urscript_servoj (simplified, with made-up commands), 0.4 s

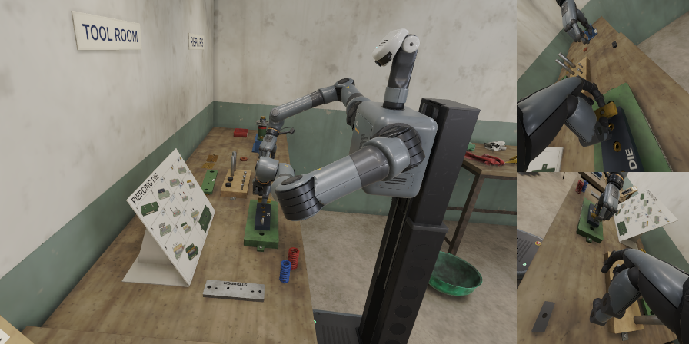R joints 24 106 -45 106 139 -51 -78, 437 -421 110, -1 -2 -100, 37 93 -2, 34, tips 17 12 112, 27 81 113, 6 44 75, -13 40 67. L joints 61 40 -83 115 53 -42 17, 435 -103 63, 0 -3 -100, -22 97 -3, 8, tips 17 -29 107, 25 -62 109, 6 -44 64, -13 -42 57. Torso joints 686. Base. Camera 385 976 633, 7 -92 -38, -99 -10 6
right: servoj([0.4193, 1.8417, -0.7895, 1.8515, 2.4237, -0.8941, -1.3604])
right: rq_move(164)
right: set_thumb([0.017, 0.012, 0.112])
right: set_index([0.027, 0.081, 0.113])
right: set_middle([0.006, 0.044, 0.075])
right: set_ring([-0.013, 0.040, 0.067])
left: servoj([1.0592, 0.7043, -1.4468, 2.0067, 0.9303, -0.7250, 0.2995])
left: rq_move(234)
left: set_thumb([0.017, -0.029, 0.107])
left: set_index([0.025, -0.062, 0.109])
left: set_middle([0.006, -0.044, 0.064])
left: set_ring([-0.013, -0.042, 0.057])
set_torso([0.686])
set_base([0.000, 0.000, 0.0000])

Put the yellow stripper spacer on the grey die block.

right: rq_move(163)
right: set_thumb([0.017, 0.011, 0.112])
right: set_index([0.027, 0.082, 0.114])
right: set_middle([0.006, 0.044, 0.074])
right: set_ring([-0.013, 0.040, 0.066])
left: servoj([1.0421, 0.6933, -1.4578, 1.9861, 0.9110, -0.7104, 0.2940])
left: rq_move(255)
left: set_thumb([0.018, -0.032, 0.105])
left: set_index([0.025, -0.056, 0.106])
left: set_ring([-0.013, -0.042, 0.056])
set_base([0.000, 0.000, 0.0002])
